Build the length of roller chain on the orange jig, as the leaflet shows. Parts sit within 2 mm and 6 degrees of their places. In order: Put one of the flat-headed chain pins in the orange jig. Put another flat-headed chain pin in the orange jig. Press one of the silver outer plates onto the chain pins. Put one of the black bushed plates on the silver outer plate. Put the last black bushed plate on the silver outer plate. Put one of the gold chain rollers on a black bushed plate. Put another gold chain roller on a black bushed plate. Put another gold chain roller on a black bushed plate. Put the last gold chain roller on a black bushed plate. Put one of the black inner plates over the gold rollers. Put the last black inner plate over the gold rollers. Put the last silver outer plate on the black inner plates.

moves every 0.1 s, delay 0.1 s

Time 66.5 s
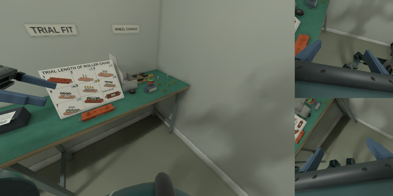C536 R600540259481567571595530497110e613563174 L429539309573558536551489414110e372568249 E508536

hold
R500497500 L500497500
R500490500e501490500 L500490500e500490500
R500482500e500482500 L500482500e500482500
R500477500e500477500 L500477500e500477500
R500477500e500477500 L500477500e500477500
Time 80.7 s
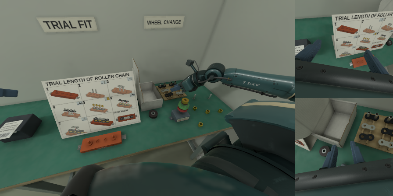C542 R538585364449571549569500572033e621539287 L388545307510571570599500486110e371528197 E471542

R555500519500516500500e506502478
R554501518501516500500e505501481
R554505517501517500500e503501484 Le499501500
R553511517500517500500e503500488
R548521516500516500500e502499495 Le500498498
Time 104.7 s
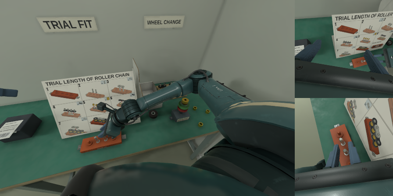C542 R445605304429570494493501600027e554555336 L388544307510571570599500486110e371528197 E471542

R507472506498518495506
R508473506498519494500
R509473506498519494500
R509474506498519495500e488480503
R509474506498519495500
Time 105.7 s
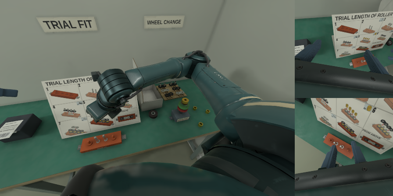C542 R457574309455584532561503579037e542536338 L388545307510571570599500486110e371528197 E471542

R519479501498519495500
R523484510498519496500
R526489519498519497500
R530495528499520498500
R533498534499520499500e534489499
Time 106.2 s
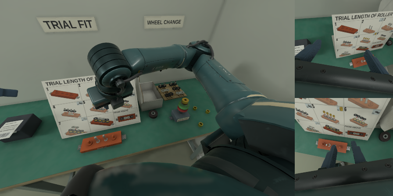C542 R468567315472587541583501555037e542531337 L388544307510571570599500486110e371528197 E471542

R537500535499520499500e540486497
R539500533499520500500e540494496
R540501531499519499500e537501495
R541500530500520499500
R543500528501520499500
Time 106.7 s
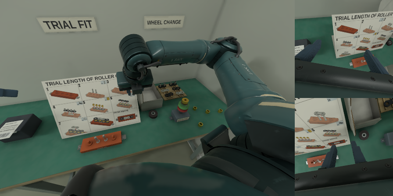C542 R488567333489588546598501522037e562528336 L388545307510571570599500486110e371528197 E471542

R544500525501520499500
R544501522501520499500e534496488
R544500520501520500500e533493485
R544500517501520500500
R544502515501520499500
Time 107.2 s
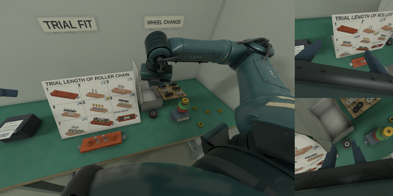C542 R511567345507587549599501485037e580527330 L388545307510571570599500486110e371528197 E471542

R541507515501519498500
R538512517502519498500
R534519520503519497500
R530525522504519496500
R528529524504519495500
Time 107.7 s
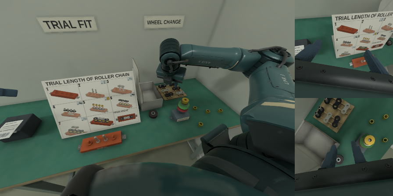C542 R531573355527585546587499451037e591532324 L388544307510571570599500486110e371528197 E471542

R528530525503519495500
R527530526503519495500e496506503
R525530529504519495500
R522530533504519495500
R521531536504519495500
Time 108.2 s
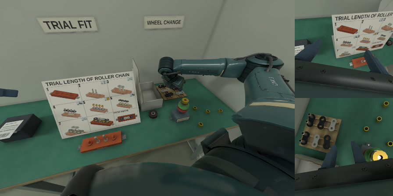C542 R545589370549579537564496423037e590537325 L388545307510571570599500486110e371529197 E471542

R518530538504518496500
R517529539504517496500
R516528539504517496500
R514526538504517496500
R511522532503514497500
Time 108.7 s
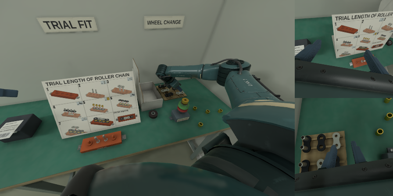C542 R555605390566572522535498406037e578544332 L388545307510571570599500486110e371529197 E471542

R508516524502510498500
R504509513502505499500
hold
hold
hold
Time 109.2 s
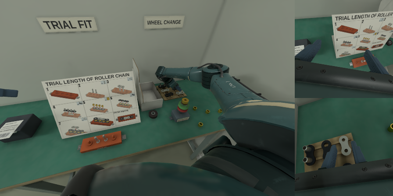C542 R558611399570569516522500403037e566549335 L388545307510571570599500486110e371529197 E471542

hold
hold
R507509502500497500500
R514519504500495500500
R514521504500495500500
R509516503500496501500
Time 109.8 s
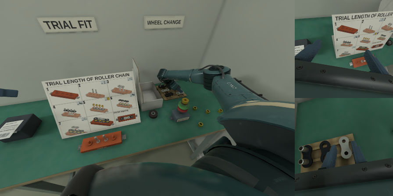C542 R561616400569569519527500404037e567550335 L388545307510571570599500486110e371529197 E471542

R504513501
R503510501
R501506501
hold
hold
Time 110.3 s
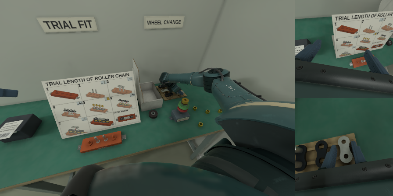C542 R563621401568570521529500404037e568553334 L388545307510571570599500486110e371529197 E471542

R500500500500500500463
hold
hold
hold
hold
hold
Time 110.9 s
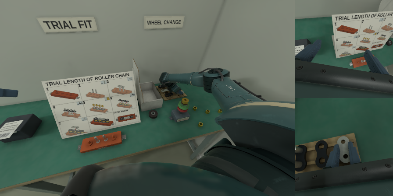C542 R563621401568570521529500404022e568553334 L388545307510571570599500486110e371529197 E471542

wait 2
R499485500
R499470500
R498456499500499500500
R496449497500497500500e515475498
R493445496500494500500e518472495
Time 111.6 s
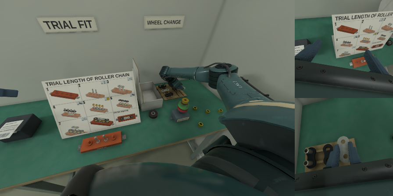C542 R562604400568570523532500405022e573545333 L388545307510571570599500486110e371529197 E471542

R491446494500491500500
R489446493499489500500
R488446493499488500500
R487447493500488500500
R487447493500489500500
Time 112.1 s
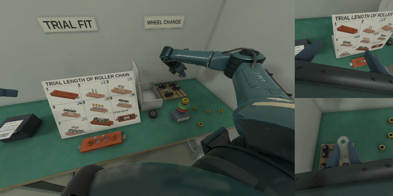C542 R557578397562570534548500412022e581535330 L388545307510571570599500486110e371528197 E471542

R487447493500489500500
R487447493500488500500e504480495
R485449491500488500500e503481495
R482452488500488500500e499482497
R479464487500486500500
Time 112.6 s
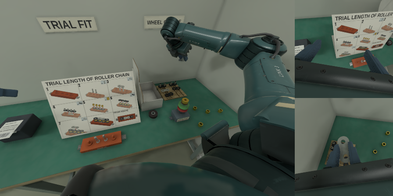C542 R549548392553570548568500426022e584524327 L388545307510571570599500486110e371528197 E471542

R477476486500484500500
R476486485500483500500
R474492484500482500500
R472496482500481500500
R471498481500480500500
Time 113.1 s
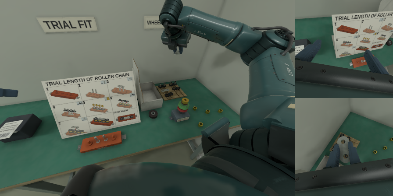C542 R537540384537570561586500449022e585522326 L388545307510571570599500486110e371528197 E471542

R470499480500481500500
R470500479500481500500
R469500479500481501500e501496498
R469500479500481501500
R469500478500480500500
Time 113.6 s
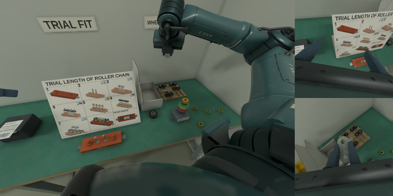C542 R521540372513570571598500482022e587521325 L388545307510571570599500486110e371528197 E471542

R469500478500480500500
R469500478499481500500
R469499478499481500500
R469499478500481500500
R469500477500481501500
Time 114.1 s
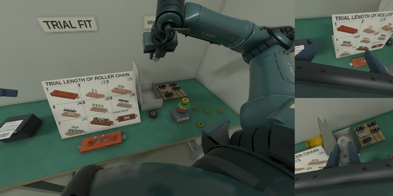C542 R505540360488570570598499518022e585520326 L388544307510571570599500486110e371528197 E471542

R469500477500481501500e495496502
R469499476500480500500
R469499476500480500500
R469500476500481500500
R470500476500481501500
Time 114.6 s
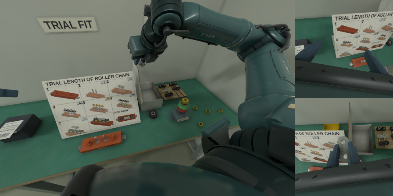C542 R488540347464570561586500551022e581519327 L388545307510571570599500486110e371529197 E471542

R470500476500481501500
R470500476500480500500e489497504
R470499475500480500500
R470499475500481500500
R471501475500481501500
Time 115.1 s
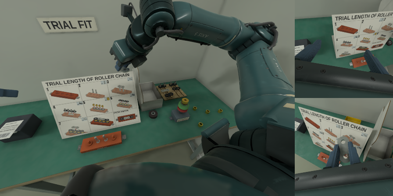C542 R471540333443570543560500580022e573518331 L388545307510571570599500486110e371529197 E471542

R473504477500481501500
R475506478500481500500
R476512479500482500500
R477519479500483500500
R479532481500484500500e488514506
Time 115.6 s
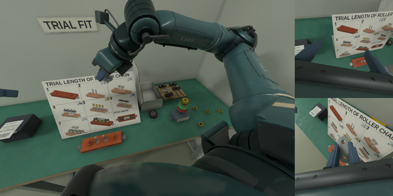C542 R457545320432570521530500596022e565522334 L388545307510571570599500486110e371529197 E471542

R480543482500485500500e487519506
R482550484500486500500e490525507
R485552485500487500500e490529506
R486553486500487500500e491529505
R487553486500487500500e489530504
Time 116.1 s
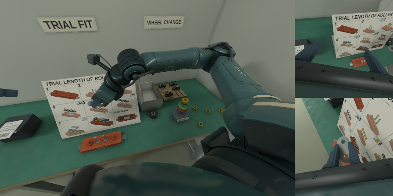C542 R449568312429570505506500600022e560532337 L388545307510571570599500486110e371528197 E471542

R487553487500487500500e489528502
R487553486500487500500e487526501
R487552487500487500500
R488550487500487500500
R491542490500490500500
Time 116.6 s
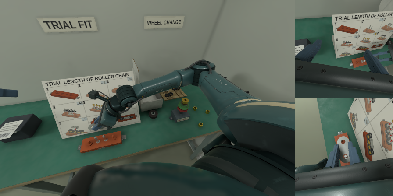C542 R442596305430570487482500598022e552547337 L388545307510571570599500486110e371529197 E471542

R495532494500494500500
R498517498
hold
hold
hold
hold
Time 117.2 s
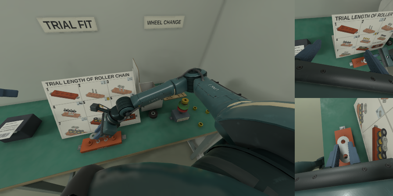C542 R440607303431570481474500597022e548554336 L388545307510571570599500486110e371529197 E471542

R501505500
R503510499
R503511499e500504499
R501509500e499501500
R500510501
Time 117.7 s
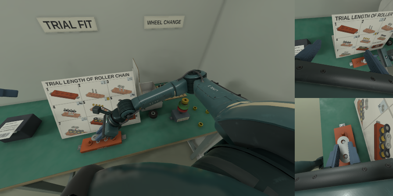C542 R441611302431570481474500597022e549556336 L388545307510571570599500486110e371528197 E471542

R500512500
R500514500
R500514500
R500514500
R500513500
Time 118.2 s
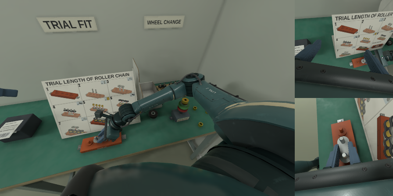C542 R440618302431570481474500597022e548559335 L388544307510571570599500486110e371528197 E471542

R501509500
hold
R501502500
hold
R501502500500500499510
R501502500501500499509
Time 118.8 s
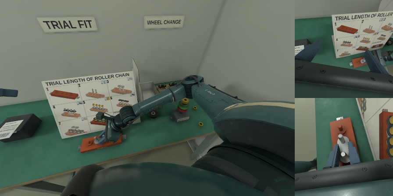C542 R440620302431569481474500597022e548561335 L388545307510571570599500486110e371528197 E471542

hold
hold
R501500498
R501487498
R501470500499500500500
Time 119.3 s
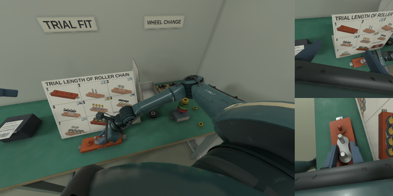C542 R441620302431570482474500597031e548561335 L388545307510571570599500486110e371528197 E471542

R505457505500502500500e509473506
R511453510500505500496e516471505
R520454518500509500500e527474502
R527459524500512500495e536477499
R530462527500513501500
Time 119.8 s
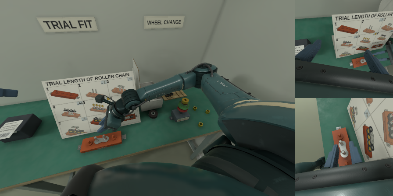C542 R449595310429570490486500599026e560547337 L388545307510571570599500486110e371529197 E471542

R531462527500513501500
R531462528500513500500
R530462528500514500500
R529463529500514500500
R530465531500513500500e531485486
